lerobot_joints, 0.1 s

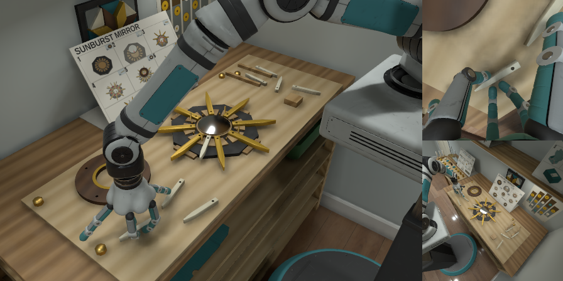R joints -56 65 74 0 41 -117, 414 525 36, 0 0 -100, -99 12 0, 23, tips 0 -19 147, 113 -37 129, 12 16 147, -11 16 147, -113 -37 129. Torso joints 788. Base. Camera -102 817 743, 54 -57 -62, -72 -69 1
{"j1.pos": -56.0, "j2.pos": 64.9, "j3.pos": 74.2, "j4.pos": 0.0, "j5.pos": 40.7, "j6.pos": -117.1, "grip.pos": 14, "thumb_x.pos": 0.0, "thumb_y.pos": -18.9, "thumb_z.pos": 146.8, "index_x.pos": 112.9, "index_y.pos": -36.7, "index_z.pos": 129.0, "middle_x.pos": 12.0, "middle_y.pos": 16.4, "middle_z.pos": 147.0, "ring_x.pos": -11.0, "ring_y.pos": 15.6, "ring_z.pos": 147.0, "little_x.pos": -113.2, "little_y.pos": -36.8, "little_z.pos": 128.7, "t1.pos": 788.0, "forward.pos": 0.0, "left.pos": 0.0, "turn_left.pos": 0.0}

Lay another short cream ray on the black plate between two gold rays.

{"j1.pos": -56.0, "j2.pos": 65.5, "j3.pos": 74.1, "j4.pos": 0.0, "j5.pos": 40.2, "j6.pos": -117.1, "grip.pos": 14, "thumb_x.pos": 0.0, "thumb_y.pos": -18.9, "thumb_z.pos": 146.8, "index_x.pos": 113.1, "index_y.pos": -36.9, "index_z.pos": 128.8, "middle_x.pos": 11.8, "middle_y.pos": 16.1, "middle_z.pos": 146.9, "ring_x.pos": -11.0, "ring_y.pos": 15.4, "ring_z.pos": 147.1, "little_x.pos": -113.2, "little_y.pos": -36.8, "little_z.pos": 128.7, "t1.pos": 788.0, "forward.pos": 0.0, "left.pos": 0.2, "turn_left.pos": 0.0}
